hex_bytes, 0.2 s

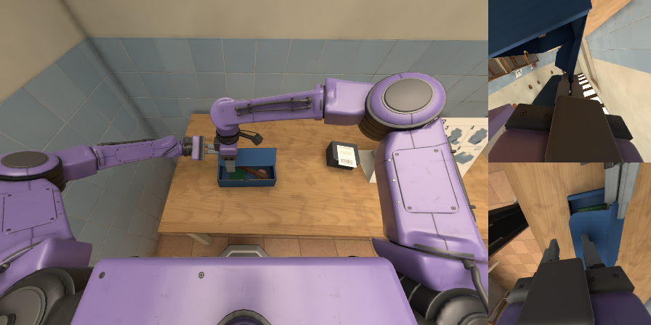R -47 494 315, 0 100 -9, 0 9 100, 46. L -87 538 406, 97 21 9, 4 -52 85, 7. Base. Head 0 57. Camera 699, 0 84 54, 100 0 0

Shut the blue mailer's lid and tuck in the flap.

80576E96368A7FA80F84080673B8077A78139E4FFF800800800800800
